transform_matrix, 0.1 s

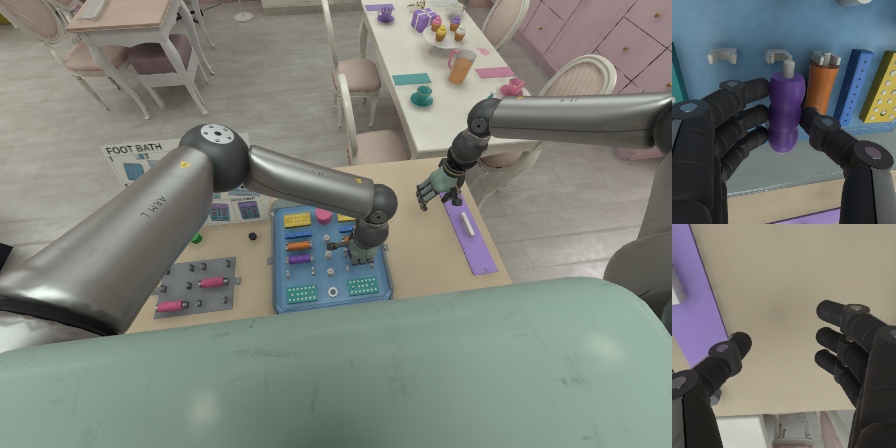R 512 -377 119, 0 1 -100, 0 100 1, 53, tips 0 -36 145, 23 34 147, 0 34 147, -23 34 147. L 393 -112 85, 22 0 -98, 98 0 22, 22, tips 0 21 145, 23 -19 146, 0 -19 146, -23 -19 147. Base. Camera 119 -11 781, 46 -6 -89, -12 -99 0
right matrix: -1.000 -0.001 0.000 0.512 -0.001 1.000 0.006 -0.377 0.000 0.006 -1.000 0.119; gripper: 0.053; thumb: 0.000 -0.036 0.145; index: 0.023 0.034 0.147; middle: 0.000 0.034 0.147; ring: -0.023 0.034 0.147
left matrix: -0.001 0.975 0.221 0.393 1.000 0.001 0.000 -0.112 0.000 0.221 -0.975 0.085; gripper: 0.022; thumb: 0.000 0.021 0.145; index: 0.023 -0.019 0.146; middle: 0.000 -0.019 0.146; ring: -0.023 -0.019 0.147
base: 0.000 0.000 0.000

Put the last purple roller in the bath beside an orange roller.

right matrix: -1.000 -0.001 0.001 0.513 -0.001 1.000 0.005 -0.377 -0.001 0.005 -1.000 0.119; gripper: 0.052; ring: -0.023 0.033 0.147
left matrix: -0.001 0.975 0.221 0.393 1.000 0.001 0.000 -0.112 -0.001 0.221 -0.975 0.082; gripper: 0.007; thumb: 0.000 0.009 0.141; index: 0.023 -0.015 0.145; middle: 0.000 -0.014 0.145; ring: -0.023 -0.011 0.145
